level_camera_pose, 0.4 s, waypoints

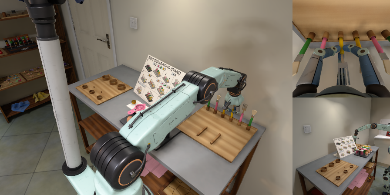R 489 687 878, 24 94 22, -22 -17 96, 8, tips 0 -11 146, 12 6 146, -11 6 146. Base. Camera 1596, -1 55 83, 100 2 0
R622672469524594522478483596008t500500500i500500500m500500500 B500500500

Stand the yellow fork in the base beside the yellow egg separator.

R622669469524594522478483596000t500506497i490494495m508495495
